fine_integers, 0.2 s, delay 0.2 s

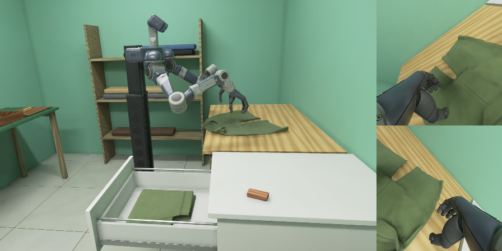R 577 -235 362, -7 -2 -100, 96 26 -8, 52, tips 15 13 124, 21 81 125, 4 80 125, -12 81 122, -27 83 109. L 516 50 363, -7 -1 -100, -98 -17 7, 52, tips 15 -13 124, 21 -81 125, 4 -80 125, -12 -81 122, -28 -83 109. Base. Camera 478 -1735 747, -13 94 -30, 99 12 -4
57676,-23526,36236,-18880,-24529,937,5247,1509,1297,12441,2123,8052,12539,411,8036,12529,-1245,8081,12186,-2723,8262,10928,51561,4996,36299,23637,-19847,-699,5240,1504,-1315,12400,2117,-8062,12532,392,-8049,12517,-1236,-8076,12163,-2786,-8276,10924,0,0,0

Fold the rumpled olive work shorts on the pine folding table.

57524,-23583,36281,-18874,-24529,943,5279,1513,1305,12443,2120,8064,12580,414,8032,12533,-1242,8084,12182,-2717,8279,10926,51433,4975,36385,23637,-19846,-703,5239,1510,-1263,12405,2128,-8093,12507,389,-8066,12521,-1270,-8070,12110,-2777,-8203,10909,618,133,63
